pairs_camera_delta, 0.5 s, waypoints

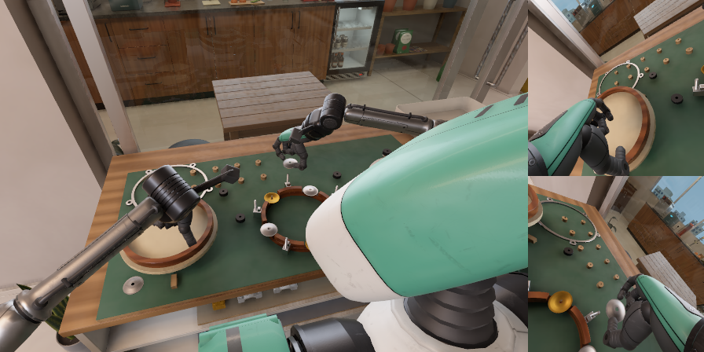R 73 -33 797, 2 77 64, -69 -45 56, 22, tips 17 21 107, 17 71 108, 6 45 63, -10 42 57, -22 41 52. L -169 114 595, 3 77 64, 55 52 -65, 32, tips 16 -14 108, 16 -79 108, 6 -43 74, -10 -40 66, -21 -39 60. Base. Camera 569, -1 -77 -64

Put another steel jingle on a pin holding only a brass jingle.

R: position x=-50 y=+72 z=-36 rotation rx=-0.2 ry=-8.6 rz=-6.9 grip=-15 thumb thumb_x=+0 thumb_y=+9 thumb_z=-3 index index_x=+1 index_y=-9 index_z=-3 middle middle_x=+0 middle_y=+0 middle_z=+0 ring ring_x=+0 ring_y=+0 ring_z=+0 little little_x=+0 little_y=+0 little_z=+0 | L: position x=-97 y=+49 z=-43 rotation rx=-0.8 ry=-16.1 rz=-11.8 grip=+1 thumb thumb_x=+0 thumb_y=+0 thumb_z=+0 index index_x=+0 index_y=+0 index_z=+0 middle middle_x=+0 middle_y=+0 middle_z=+0 ring ring_x=+0 ring_y=+0 ring_z=+0 little little_x=+0 little_y=+0 little_z=+0 | base forward=+0 left=+0 turn_left=+0.0
